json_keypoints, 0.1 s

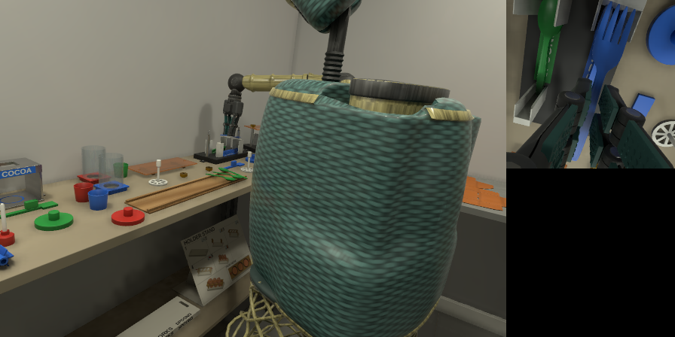R 817 -284 133, -4 12 -99, -96 -30 1, 11. Base. Camera -468 664 404, 73 -63 -26, -63 -77 10
{"arm": {"points": [822.3, -299.0, 251.8, 831.7, -279.5, 132.8, 802.1, -288.7, 132.9]}, "base": [0.0, 0.0, 0.000]}

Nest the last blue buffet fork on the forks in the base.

{"arm": {"points": [822.3, -298.8, 244.9, 829.9, -279.8, 125.8, 803.7, -288.0, 126.0]}}
